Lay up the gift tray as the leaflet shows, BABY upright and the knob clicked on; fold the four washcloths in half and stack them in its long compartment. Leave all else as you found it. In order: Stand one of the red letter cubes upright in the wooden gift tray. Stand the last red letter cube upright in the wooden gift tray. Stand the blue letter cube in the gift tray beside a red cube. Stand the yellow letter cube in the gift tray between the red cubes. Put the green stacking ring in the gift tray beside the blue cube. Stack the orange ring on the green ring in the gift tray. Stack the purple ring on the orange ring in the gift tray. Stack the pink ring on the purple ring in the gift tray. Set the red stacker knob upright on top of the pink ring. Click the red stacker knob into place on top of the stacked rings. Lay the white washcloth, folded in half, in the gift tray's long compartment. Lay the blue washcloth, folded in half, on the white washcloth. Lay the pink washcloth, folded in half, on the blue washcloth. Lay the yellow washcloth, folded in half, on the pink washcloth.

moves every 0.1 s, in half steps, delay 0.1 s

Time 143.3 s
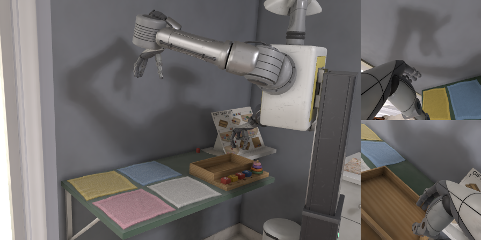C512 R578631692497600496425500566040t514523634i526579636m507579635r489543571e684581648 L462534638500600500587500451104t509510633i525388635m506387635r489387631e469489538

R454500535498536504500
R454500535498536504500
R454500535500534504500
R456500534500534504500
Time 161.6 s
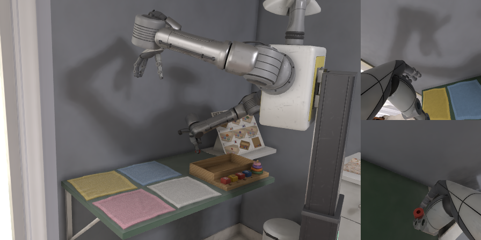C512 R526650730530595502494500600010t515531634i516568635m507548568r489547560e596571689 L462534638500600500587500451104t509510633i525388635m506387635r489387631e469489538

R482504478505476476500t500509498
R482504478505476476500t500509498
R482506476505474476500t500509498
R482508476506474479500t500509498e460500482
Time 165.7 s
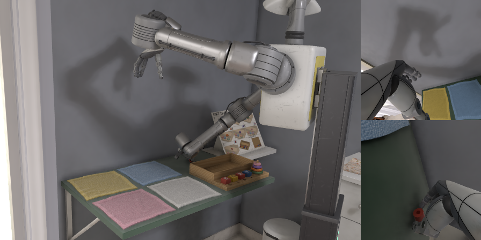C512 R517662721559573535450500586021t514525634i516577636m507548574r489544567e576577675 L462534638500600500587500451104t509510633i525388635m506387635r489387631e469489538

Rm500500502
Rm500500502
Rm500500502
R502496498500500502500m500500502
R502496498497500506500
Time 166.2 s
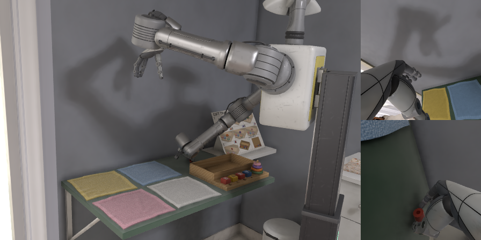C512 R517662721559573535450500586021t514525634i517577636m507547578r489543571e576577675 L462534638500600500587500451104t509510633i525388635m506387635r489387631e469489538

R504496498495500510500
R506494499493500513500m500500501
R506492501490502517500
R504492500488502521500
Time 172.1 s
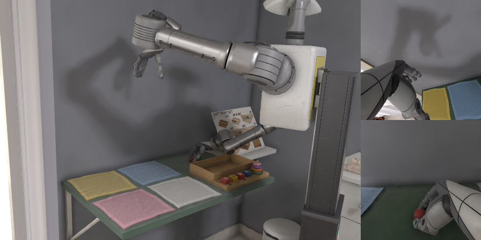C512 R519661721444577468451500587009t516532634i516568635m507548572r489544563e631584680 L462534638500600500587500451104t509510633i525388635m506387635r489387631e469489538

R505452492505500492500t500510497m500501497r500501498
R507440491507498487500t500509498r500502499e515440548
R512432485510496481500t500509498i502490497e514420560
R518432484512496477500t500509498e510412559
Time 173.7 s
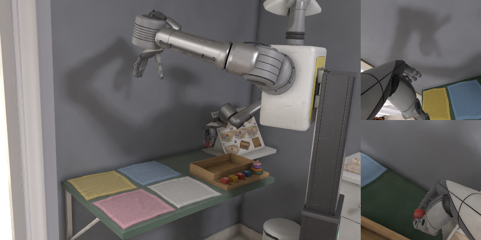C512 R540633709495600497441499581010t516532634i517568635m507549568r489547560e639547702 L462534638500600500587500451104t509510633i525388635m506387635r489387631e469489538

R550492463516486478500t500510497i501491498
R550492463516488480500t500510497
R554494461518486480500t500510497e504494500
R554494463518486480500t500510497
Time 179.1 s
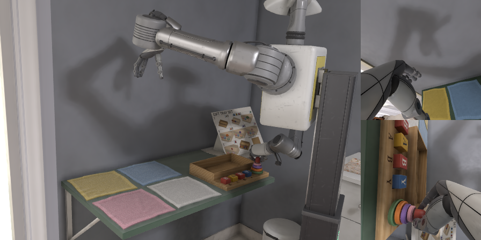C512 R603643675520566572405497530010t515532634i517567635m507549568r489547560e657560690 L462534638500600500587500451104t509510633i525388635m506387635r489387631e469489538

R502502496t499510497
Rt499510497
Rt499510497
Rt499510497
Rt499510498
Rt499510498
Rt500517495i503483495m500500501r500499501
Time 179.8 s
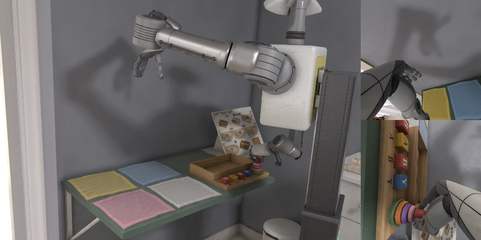C512 R603643674520566572405497530010t516532634i516568635m507549568r489547560e656561690 L462534638500600500587500451104t509510633i525388635m506387635r489387631e469489538

Rt501528490i505474490
Rt501530488i505471487
Rt502531488i504470487
R500502496t501531488m500500499r500501499
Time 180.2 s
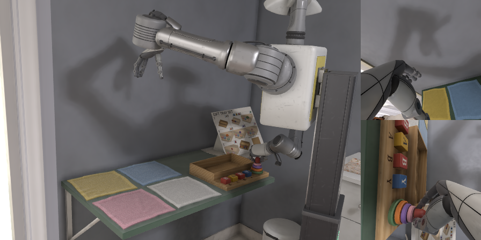C512 R603643675520566572405496530008t516533634i521567636m507549569r489546561e656560690 L462534638500600500587500451104t509510633i525388635m506387635r489387631e469489538

Rt502531488
Rt502531487
R500500498t502532487
R500502498t502531487
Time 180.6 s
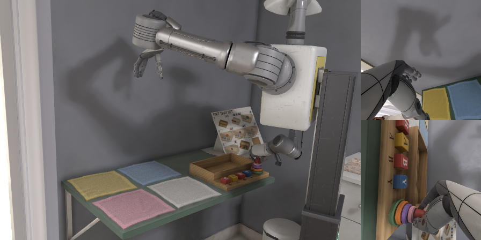C512 R603643674520566572405497530008t516533634i517567635m507549568r489547560e656561690 L462534638500600500587500451104t509510633i525388635m506387635r489387631e469489538

R500504498t502531488
Rt502531488
R502504498t502530488
Rt502531487
R502504498t502531487
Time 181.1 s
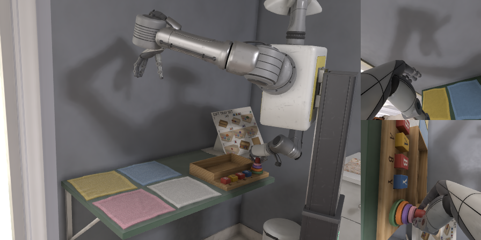C512 R603644674520566572405497530008t516533634i517567635m507549568r489547560e656561690 L462534637500600500587500451104t509510633i525388635m506387635r489387631e469489539

Rt502531488
Rt502530488
R502506498t502530488
Rt501530488
R502504498t501530488
Rt501530488
Rt501530488
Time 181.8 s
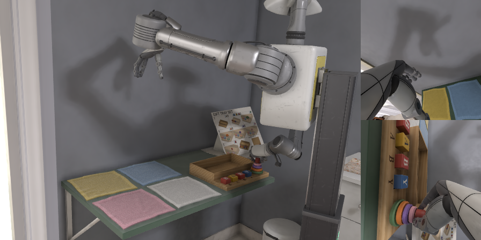C512 R603644674520566572405496530008t516533634i516567635m507549568r489547560e656561689 L462534638500600500587500451104t509510633i525388635m506387635r489387631e469489539

R502506498t501530488
Rt501530488
R502504498t501530488
Rt501530488
Rt501530488
Rt501530488
Rt501530488
Rt500516495i503484495
R502502498t500499500i500499500
Ri500501500
hold
Rt500499500i500500499
Ri500501500
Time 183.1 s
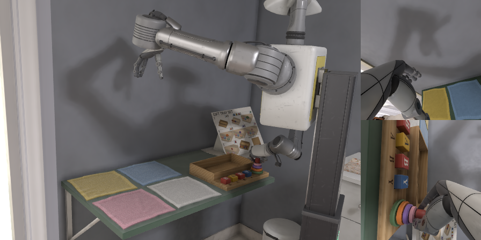C512 R603644674520566572405497530011t515531634i516569636m507549568r489547560e656561689 L462534638500600500587500451104t509510633i525388635m506387635r489387631e469489539

Rt499495500i500504500m500500501r500500501
Rt499491500i500509500m500500502r500498505
Rt498489500i500510499m500499507r500499505
Rt499492500i500506500r500499506
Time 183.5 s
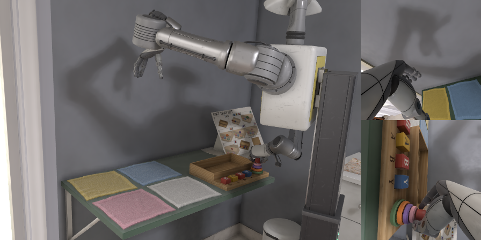C512 R603644674521566572405497530020t514525634i516575635m507549569r489546563e656561689 L462534638500600500587500451104t509510633i525388635m506387635r489387631e469489538

R500498498t500498500i500501500m500500507r500499505
Rt500502500m500500506r500498505
Ri500498500r500498504
R500496498t500502500
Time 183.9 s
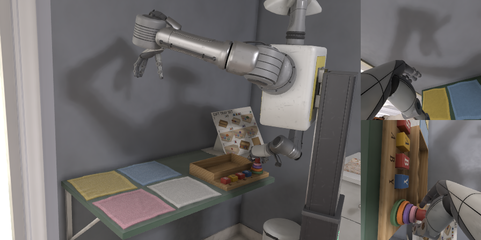C512 R603645675520566572405497530025t514522634i516579635m507548578r489544570e656561689 L462534638500600500587500451104t509510633i525388635m506387635r489387631e469489538

R500492498
R500486498m499500501
R500480498
R502474498498500502500
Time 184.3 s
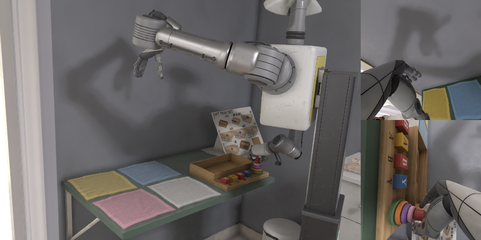C512 R603643675520566572405497530023t514523634i516578635m507547580r489543571e657560690 L462534638500600500587500451104t509510633i525388635m506387635r489387631e469489538

R502470498494500501500
R502466498490500503500
R500464500485502504500
R502468502481502506500
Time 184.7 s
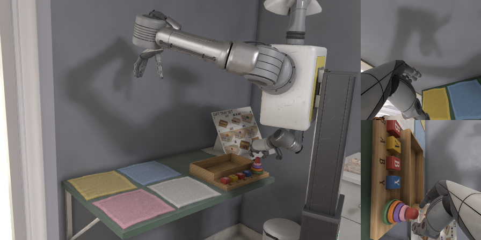C512 R603637675520570568405497530023t514523634i516578635m506547580r489543571e659555692 L462534638500600500587500451104t509510633i525388635m506387635r489387631e469489538

R502474504477502508500
R502482504475502507500t501502500i500497500
R504488504473502507500t501504500i500496500
R504492504473500507500i500496500e502430516
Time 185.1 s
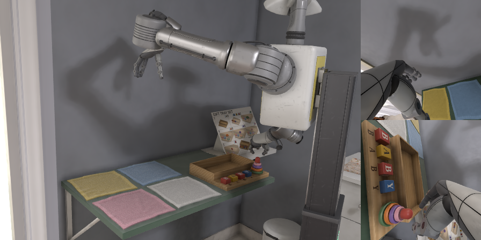C512 R603633675517581556405498532022t514524634i516577635m506547580r489543571e661543695 L462534638500600500587500451104t509510633i525388635m506387635r489387631e469489538

R504492504473500507500t501503500i500495500
R502494504475502507500t501503500i500495500
R502496504475502507500i500495500
R502498502473500509500t501503500i500495500
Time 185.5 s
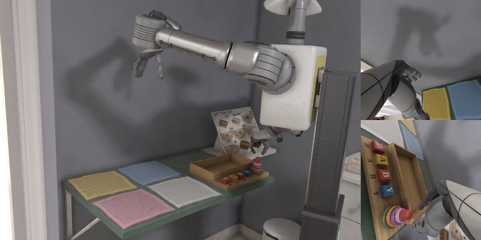C512 R603632676513591540406499534015t515528634i517571635m506547580r489543571e663530697 L462534638500600500587500451104t509510633i525388635m506387635r489387631e469489538

R502500502473500509500t501503500i500495500
R504500504475500509500i500495500
R504500504475500509500t500503501i500495500
R504502502475500507500t500503501i500495500
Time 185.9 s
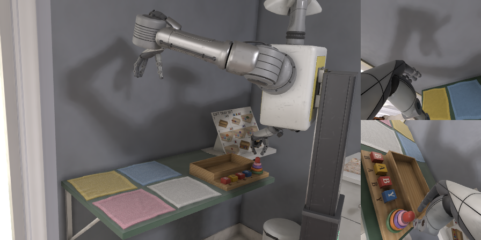C512 R603633676508597522406499534009t515531634i517565636m506547580r489543571e664520697 L462534638500600500587500451104t509510633i525388635m506387635r489387631e469489538

R502502502475500507500t501504500i501495500
R502502502479500508500t501506500i501494500
R502502502483500506500t501506500i501494500
R502502500485500504500t501505500i500495500
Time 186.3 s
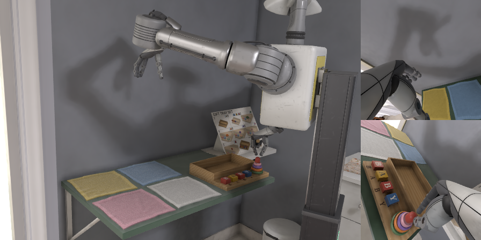C512 R603634676502600507406500534001t516536634i518559636m506547580r489543571e665514697 L462534638500600500587500451104t509510633i525388635m506387635r489387631e469489538

R500502500490500503500t501505500
R502500498494500501500t501505500
Rt501505500
Rt500502499i500499499
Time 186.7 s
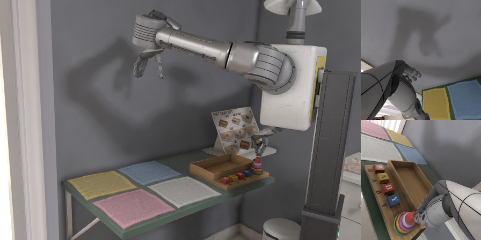C512 R603635676501600500406501534000t517541635i518555635m506547580r489543571e665512697 L462534638500600500587500451104t509510633i525388635m506387635r489387631e469489538

R500498498t501505498i501496499m500500498r500500498
Rt500504499i500498500m501500497r500501497
Ri500499500r500501498
Rt501506499i501497499r500500499
Rt501506498i501496499m500500499r500500499
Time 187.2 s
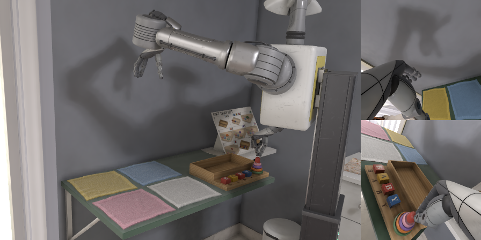C512 R603635676501600500406501534000t517542635i518555636m507547577r489544569e665512697 L462534638500600500587500451104t509510633i525388635m506387635r489387631e469489538

Rm500500498r500500498
R500502498500500502500m500500497r500501498
R498510498r500501498
R496516498
R498518498r500500499
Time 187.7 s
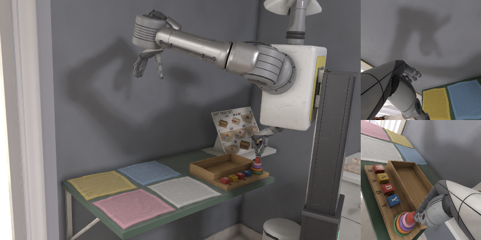C512 R603636677500600500406500534000t517543634i519555636m507548575r489545567e665513697 L462534638500600500587500451104t509510633i525388635m506387635r489387631e469489538

R500518498t502511497i502488496
Rt501510497i501490496r500499500
Rt501510497m500500501r500499501
R502514498t501510497
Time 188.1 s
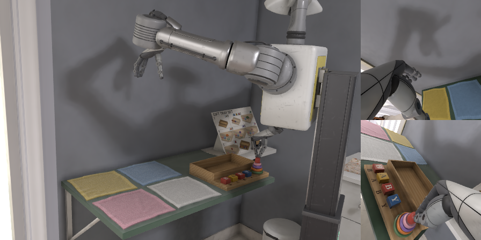C512 R603637677500600500406500534000t517541635i519554635m507547574r489545566e665515697 L463534637500600500587500451104t509510633i525388635m506387635r489387631e469489538

hold
hold
hold
hold
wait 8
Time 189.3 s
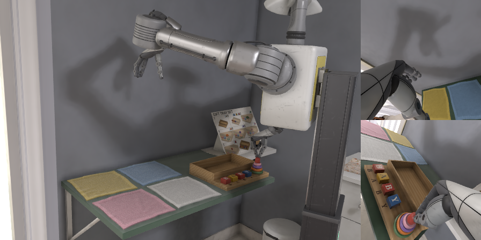C512 R602637677500600500406500534000t517540635i518553635m507547575r489544567e665515697 L462534637500600500587500451104t509510633i525388635m506387635r489387631e469489539

hold
R504516496
hold
R504514496
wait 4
R504508498
R504502498t501510497i501492497m500500501r500500501
Rt500504498i500499499m500500502r500500502
R502502496t499492499i499513501m500500503r500500503
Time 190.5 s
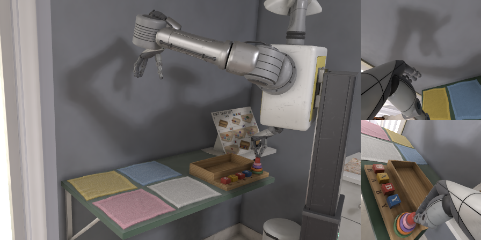C512 R603636677500600500406500534000t517541635i518553635m507547575r489544567e665514697 L462534638500600500587500451104t509510633i525388635m506387635r489387631e469489539

Rt498484500i498525502m500500504r500500504
Rt497482500i498525501
Rt498489500i499514499
hold
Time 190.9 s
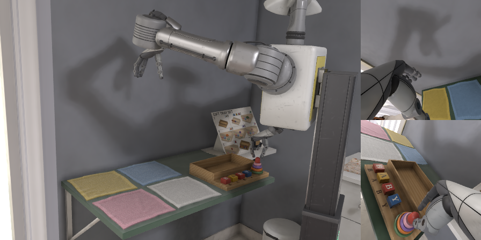C512 R603637677500600500406500534017t515528635i517574636m507547580r489544571e665515697 L462534638500600500587500451104t509510633i525388635m506387635r489387631e469489538

hold
hold
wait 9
R500500498
R500504496
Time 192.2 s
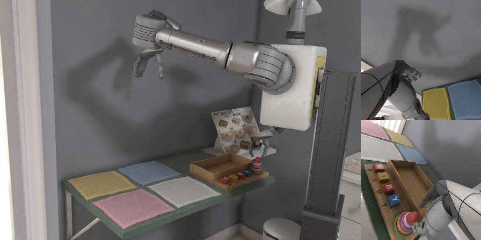C512 R603637676500600500406500534023t514523634i516578635m507547580r489544571e665515697 L462534638500600500587500451104t509510633i525388635m506387635r489387631e469489538

R502508496
R502510496
R502512496
R500514496
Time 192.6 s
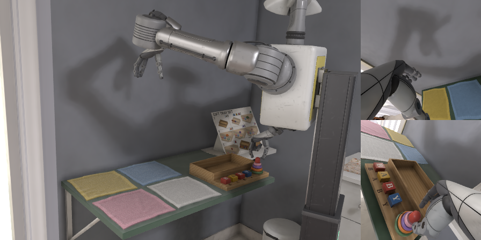C512 R603639676500600500406500534023t514523634i516578635m507547580r489544571e665516697 L462534638500600500587500451104t509510633i525388635m506387635r489387631e469489538

R500512496
R500510496
R500506496
R500504498
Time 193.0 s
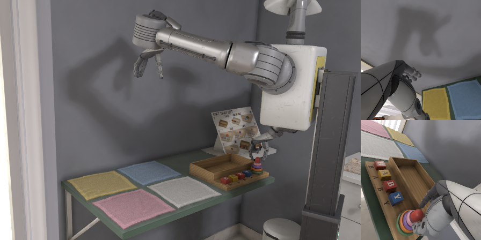C512 R603641676500600500406500534023t514523634i516578635m507547580r489544571e665519697 L462534638500600500587500451104t509510633i525388635m506387635r489387631e469489538

hold
R502500498
hold
hold
Rt501503500
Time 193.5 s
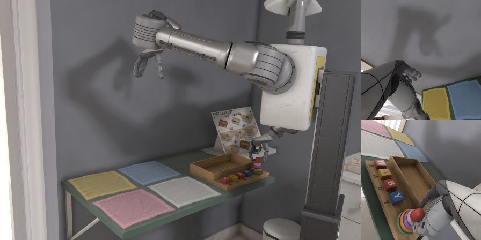C512 R603642676500600500406500534023t514523634i516578635m507547580r489544571e665520697 L462534638500600500587500451104t509510633i525388635m506387635r489387631e469489538

Rt501506500i500497500
hold
Rt501505500
Rt501504500i500497500
hold
Rt500499500i500497500
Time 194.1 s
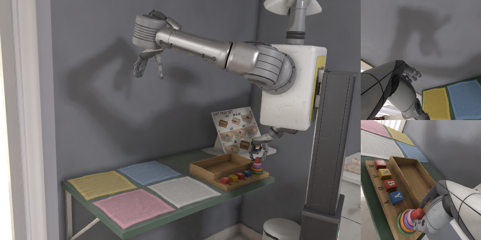C512 R603642676500600500406500534015t515530634i517575635m507547580r489544571e665520697 L462534638500600500587500451104t509510633i525388635m506387635r489387631e469489538

Ri500497501
hold
Ri500496500
Ri500493500
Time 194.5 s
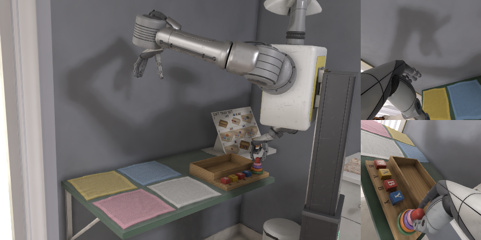C512 R603642676500600500406500534014t515529634i517572636m507547580r489544571e665520697 L462534638500600500587500451104t509510633i525388635m506387635r489387631e469489538

hold
Rt500501500i500499500
Rt501505499i501495498m500500499r500500499
Rt501507499i501494498m500500496r500500497
Rt501507499i501493498
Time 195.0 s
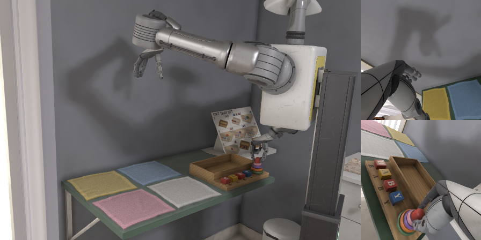C512 R603642676500600500406500534012t515529634i517568636m507547580r489544571e665520697 L462534638500600500587500451104t509510633i525388635m506387635r489387631e469489538

Rm500500497r500500497
Rt500506499m500500497r500500497
Rt500505499m500500497r500500497
Rt500505499m500500497r500500497
